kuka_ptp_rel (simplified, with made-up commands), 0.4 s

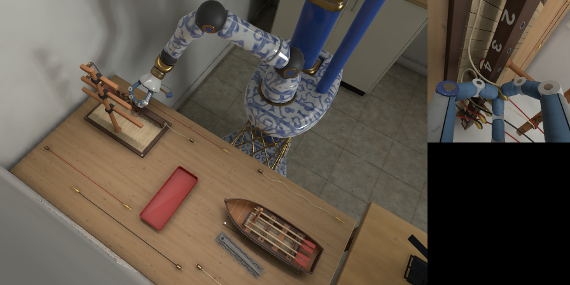R joints 56 53 -17 103 107 54 -146, 414 -470 81, 78 -17 -61, 60 -11 79, 8, tips 0 -10 128, 11 6 131, -12 6 131. Torso joints 590. Base. Camera 884 164 1152, -42 -22 -88, -55 83 6

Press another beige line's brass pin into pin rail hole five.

PTP_REL {A1 -0.13, A2 -1.00, A3 -0.21, A4 0.44, A5 -0.61, A6 -0.06, A7 0.67}
GRIP(12.0)
SET_index({index_x 1.0, index_y 1.7, index_z 0.1})
SET_middle({middle_x -2.5, middle_y 1.2, middle_z 0.7})
